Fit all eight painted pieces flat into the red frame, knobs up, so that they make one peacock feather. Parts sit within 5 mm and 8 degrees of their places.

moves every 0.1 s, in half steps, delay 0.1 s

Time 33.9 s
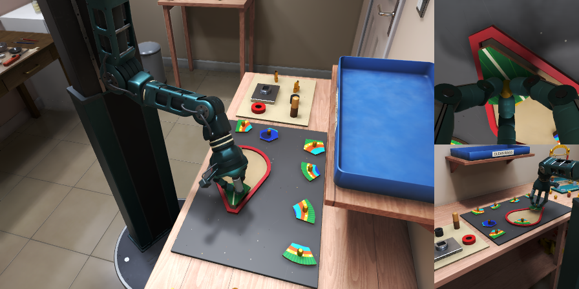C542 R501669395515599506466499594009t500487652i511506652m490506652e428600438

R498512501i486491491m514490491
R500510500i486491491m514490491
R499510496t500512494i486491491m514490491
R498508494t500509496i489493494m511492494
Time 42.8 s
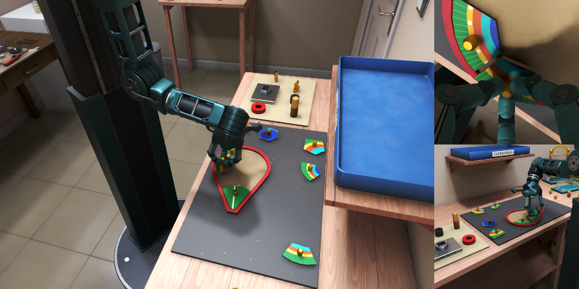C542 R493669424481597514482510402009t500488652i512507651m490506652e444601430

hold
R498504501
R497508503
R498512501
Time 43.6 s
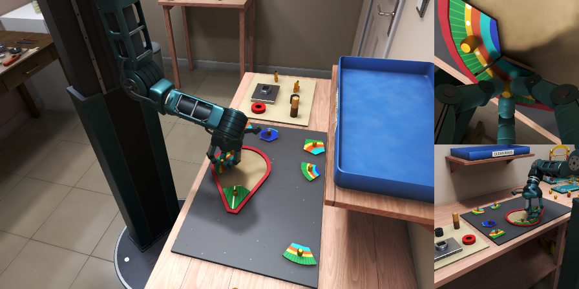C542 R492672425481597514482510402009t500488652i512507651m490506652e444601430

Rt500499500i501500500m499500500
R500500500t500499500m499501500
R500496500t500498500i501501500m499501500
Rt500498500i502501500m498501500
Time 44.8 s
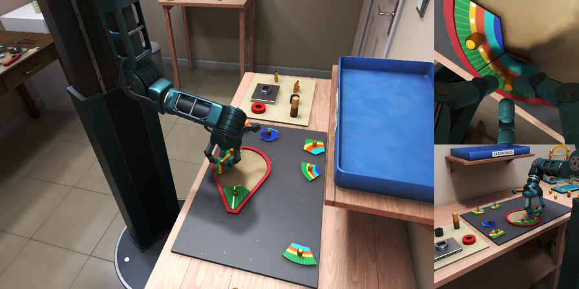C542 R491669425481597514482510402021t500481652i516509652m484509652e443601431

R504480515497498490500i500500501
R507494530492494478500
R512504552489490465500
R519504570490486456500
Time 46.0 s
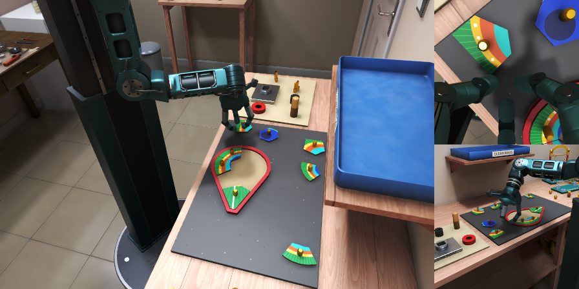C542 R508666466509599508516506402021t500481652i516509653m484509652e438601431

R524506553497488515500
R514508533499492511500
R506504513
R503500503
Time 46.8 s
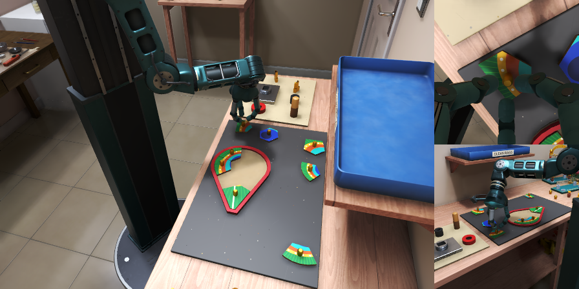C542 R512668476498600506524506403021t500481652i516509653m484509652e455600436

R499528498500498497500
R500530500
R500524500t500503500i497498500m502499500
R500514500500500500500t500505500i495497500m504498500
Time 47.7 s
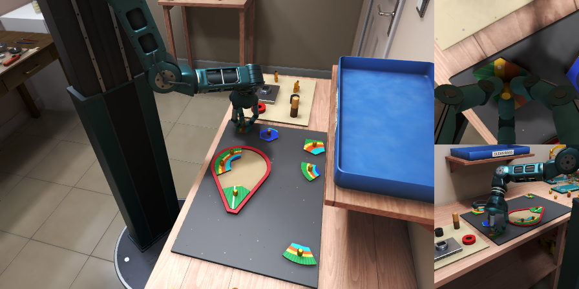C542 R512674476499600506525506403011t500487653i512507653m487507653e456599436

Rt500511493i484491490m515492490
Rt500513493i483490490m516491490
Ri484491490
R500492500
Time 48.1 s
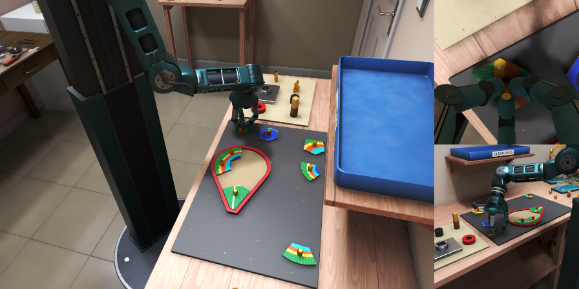C542 R512674476499600506525506403008t500488652i510506652m488507652e456600436

R500482500
R499470498
R500460497500498500500
R499458490501488494500
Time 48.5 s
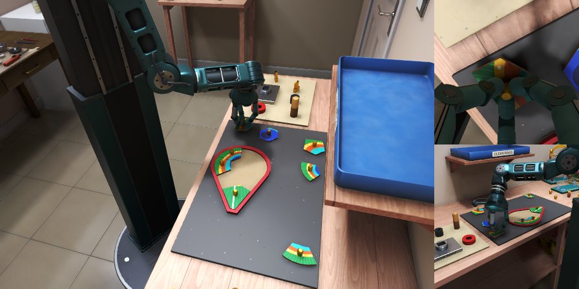C542 R512671476499600506525506403008t500488652i510506652m488507652e455600436

R499462480503478487500
R496474467503466482500
R497486459504454476500
R496496454500446472500
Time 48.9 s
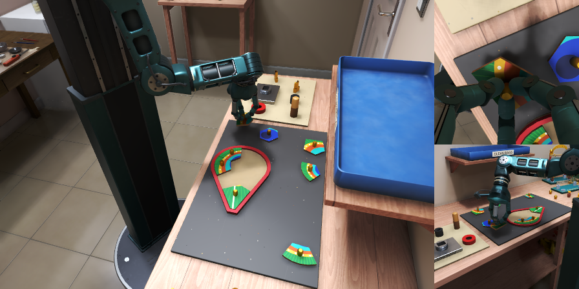C542 R512663472506599508539505408008t500488652i510506652m488507652e451600434

R496498451496444470500
R496496451491444471500
R497492450488444471500
R497490450483444470500
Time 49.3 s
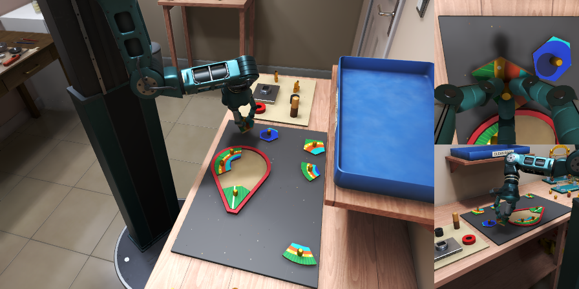C542 R511662462523597512571492430008t500488652i510506652m488507652e446601432

R497490450480446470500
R497490450477446472500
R497492450472448476500
R500494450468448480500
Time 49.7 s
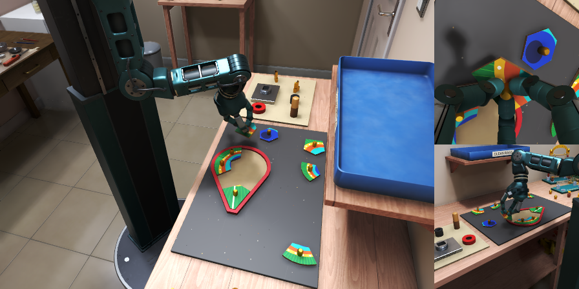C542 R511660452538592512588468464008t500488652i510506652m488507652e439601431

R499498452465448483500
R500500450464448488500
R499502449462448495500
R502502449463448502500
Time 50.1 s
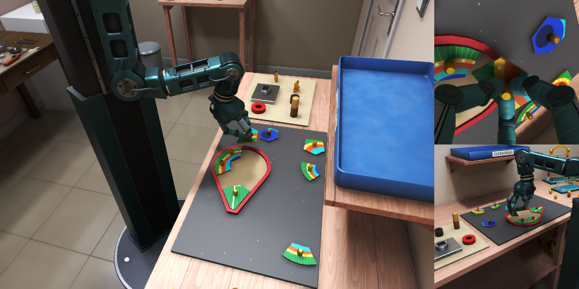C542 R511660441546589507588454507008t500488652i510506652m488507652e435601431

R502506452462448508500
R503506451463448515500
R504506452467448520500
R504506452472448526500
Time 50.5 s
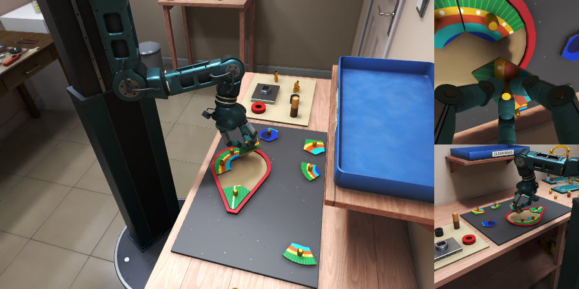C542 R511661430540592500579465550008t500488652i510506652m488507652e437601431

R504506452475448529500
R504506452482446531500
R503506453486446533500
R504506455490448532500
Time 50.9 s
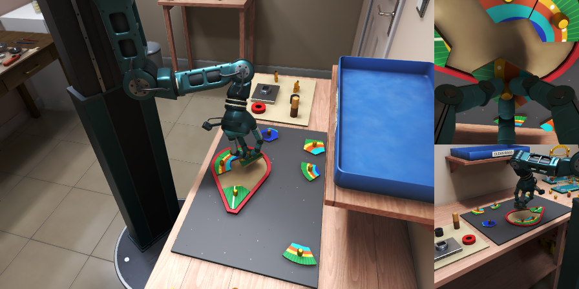C542 R512662420523597495558490581008t500488652i510506652m488507652e443601432

R502510459493454529500
R503518466496462524500
R502528475498470517500
R502530483501478510500
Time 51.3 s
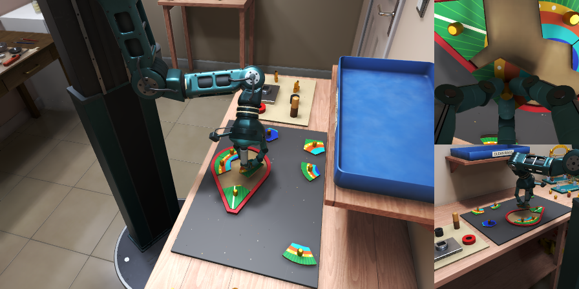C542 R512664412504600495529504596008t500488652i510506652m488507652e449601432

R499528490501488507500
R500516497
R500506500
hold
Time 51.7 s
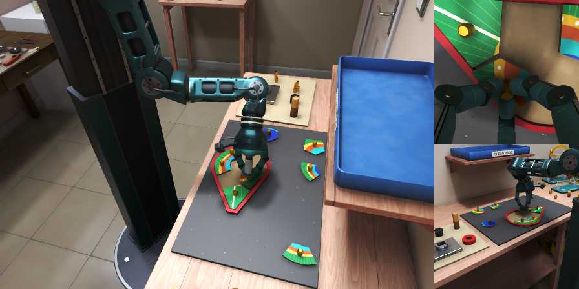C542 R512670409498600496519505598008t500488652i510506652m488507652e452600431

hold
R500502500502498499500
R500508500503498500500
R502510499501498502500
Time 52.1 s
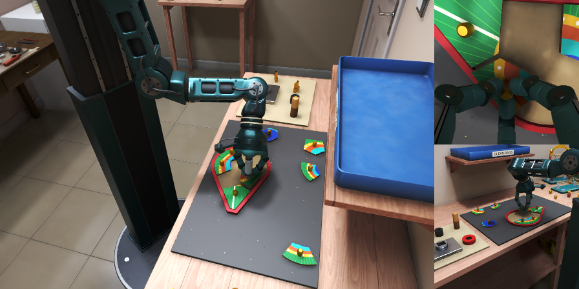C542 R512670409498600496518504598008t500488652i510506652m488507652e451600431

R502510499
R500510497
R500508497t500509496i488493493m512493493
R500506497t500503499i496498498m504498498
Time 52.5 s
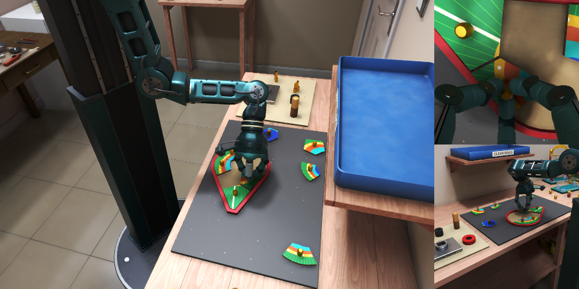C542 R512672409498600496517504598008t500488652i510506652m488507652e452600431

Rt500499500i501500500m499500500
R500500500t500499500m499501500
R500496500t500498500i501501500m499501500
Rt500498499i502501499m498501499
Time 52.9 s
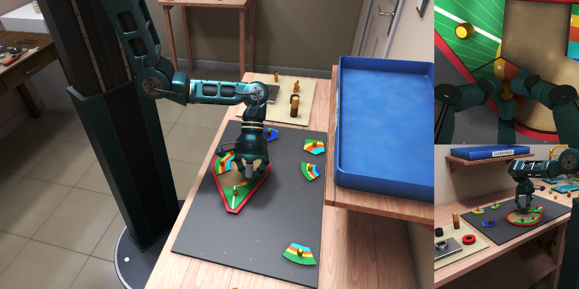C542 R512673409498600496518504598012t500486653i512507653m487508652e453600431

Rt500496499i504502499m497502499
Rt500497500
Rm498501501
R500498500t500499501i502501501
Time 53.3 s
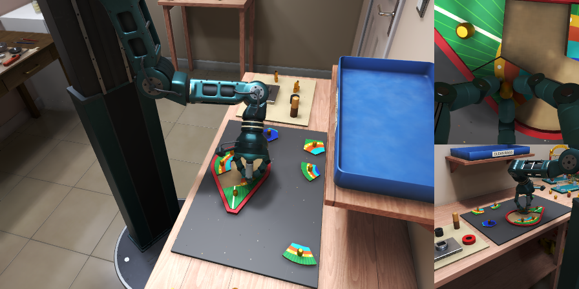C542 R512673409498600496518504598019t500482652i515509652m484509651e452600431

R500490500
R500480500t500499500
R501472502
R503472503500498497500
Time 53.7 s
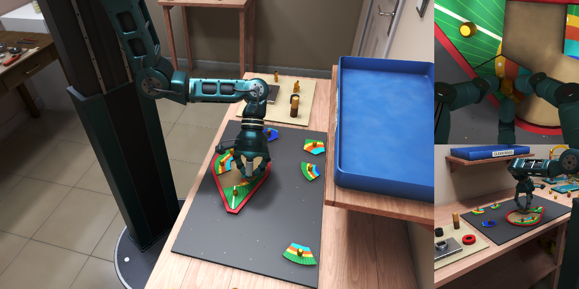C542 R512670409498600496518504598022t500481653i517510653m483510652e452600431

R516480510498494491500
R531492521497488484500
R552496535495480475500
R567498543496476470500
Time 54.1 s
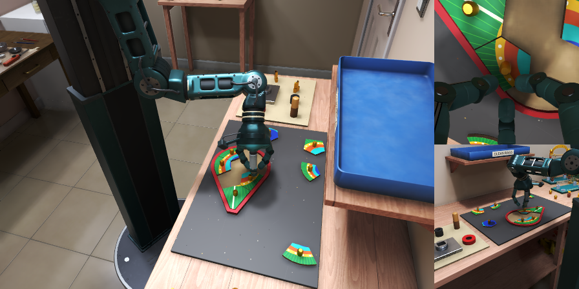C542 R517666412506600495512504599022t500481652i517510653m483510652e450600432

R578496550497472471500
R583498553498470476500
R586498553497468481500
R587498555497468490500
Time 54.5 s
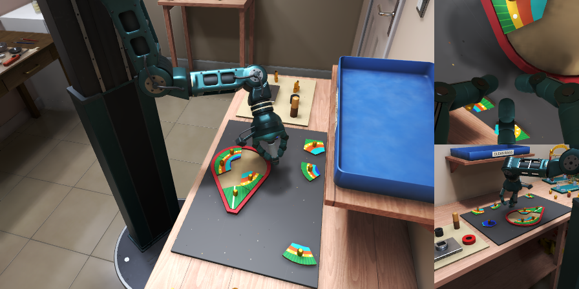C542 R533666422525597496493506600022t500481652i517510653m483510652e452600433

R587498555495470494500
R587498555493470498500
R587500555490470501500
R586498553488472502500
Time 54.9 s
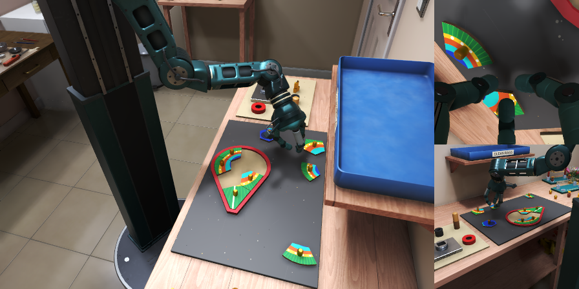C542 R552666433529596498471511595022t500481652i517510653m483510652e465597437

R572500546489476499500
R558500535490482498500
R538506523493488498500
R523510515496492498500
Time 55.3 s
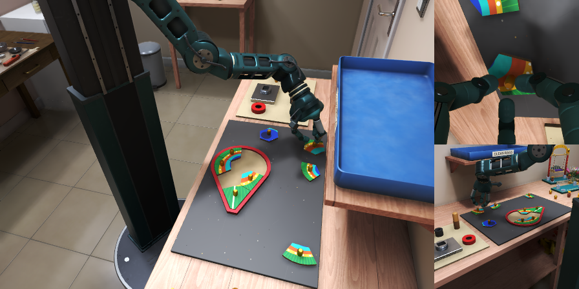C542 R566666442530595494457519588022t500481652i517510653m483510652e481590443

R508510506
hold
hold
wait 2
R500516500
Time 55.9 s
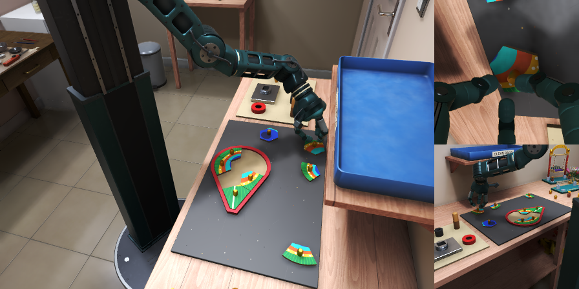C542 R568667444531595494455520587022t500481652i517510653m483510652e485587445

R501530502
R501532502
R501522502t500503500i497498500m502499500
R500514500t500505500i495497500m504497500
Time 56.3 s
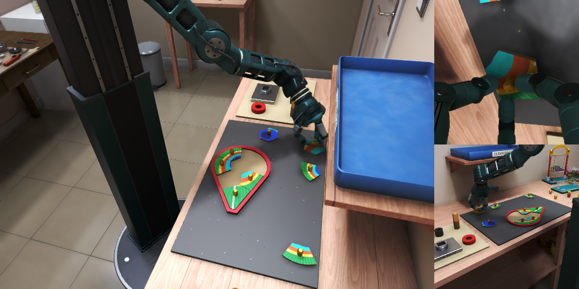C542 R568672444530595494455520587022t500481652i517510653m483510652e489584446

hold
R499502498t500505500i495497500m505497500
Rt500505500i495497500m505497500
Rt500502499i497498498m503498498
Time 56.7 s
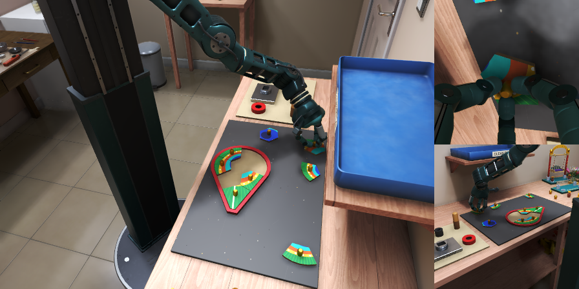C542 R568674444531595494455520587013t500485653i512507653m487508653e492582447

R500502500t500506496i491495494m509495494
Rt500511493i485491490m515491490
Rt500513493i484491490m516490490
R500498500t500512494
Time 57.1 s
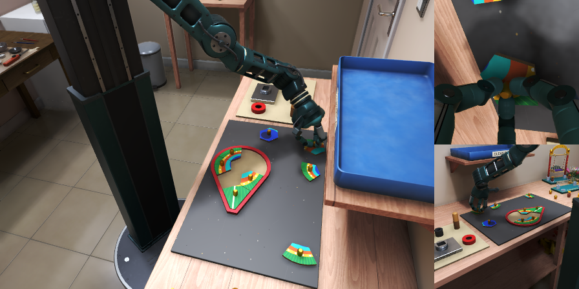C542 R568674444530595494455520587010t500487652i511506652m488507652e492582447

R500492500
R500484500
R499470498
R499460498501502502500
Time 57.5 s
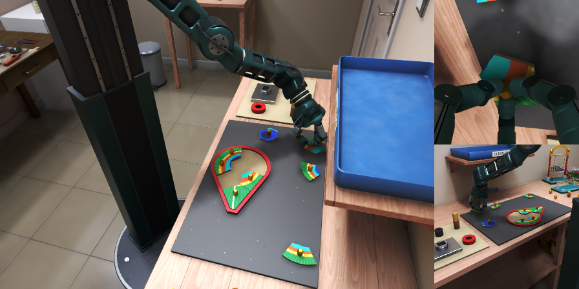C542 R568672444530595494455520587009t500487652i510506652m488507652e490584447

R491456495506512501500
R485460492510524497500
R474474488516538497500
R469486484520550496500
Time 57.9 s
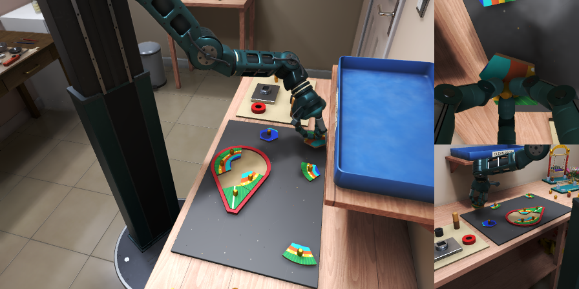C542 R566664443530595495462517591009t500487652i510506652m488507652e483589444

R465492483525558495500
R461494481525560495500
R461492481525562495500
R458494481525562495500
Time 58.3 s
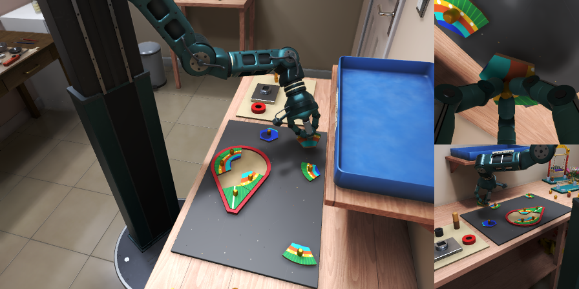C542 R559662440533595498500502600009t500487652i510506652m488507652e478592442

R461494481526562494500
R459496479526562494500
R461496481526560494500
R459496482525560495500
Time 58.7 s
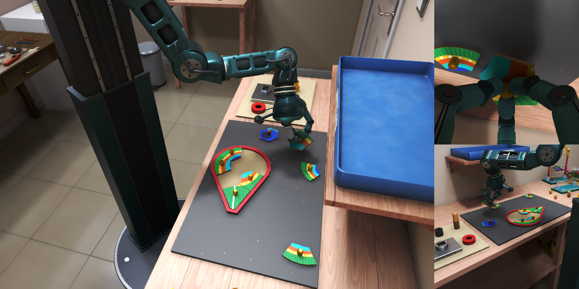C542 R551660436537593500543483589009t500487652i510506652m488507652e473594438

R459496482526562494500
R459496482526562494500
R459496479526560494500
R461496481526560494500
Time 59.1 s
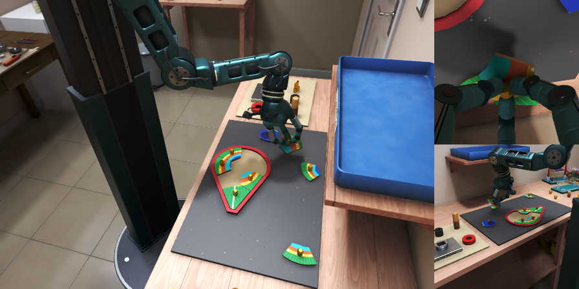C542 R543659432541591500574466557009t500487652i510506652m488507652e466597435

R459496482527562495500
R459496482527560495500
R461496481529560497500
R461498481527560498500
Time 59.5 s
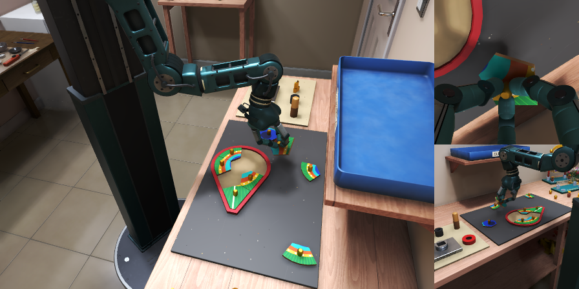C542 R534659428545589499589456514009t500487652i510506652m488507652e458599432

R461500481527562501500
R461502481528562503500
R462502479529560504500
R461502481529560507500
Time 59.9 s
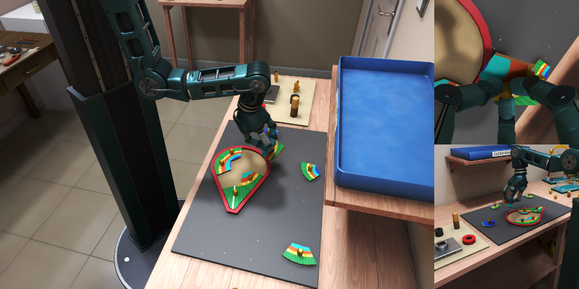C542 R526658424544590497584458466009t500487652i510506652m488507652e451600430

R461502481528560508500
R463502481526560509500
R463504481526560512500
R465502483527560514500
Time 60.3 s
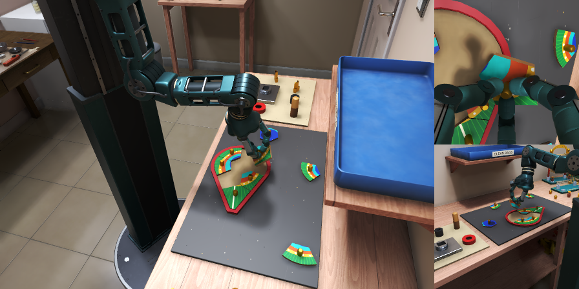C542 R518659420537593498562473427009t500487652i510506652m488507652e445601430

R466500481526560515500
R466500481524558519500
R468500480523558525500
R469504482521556529500
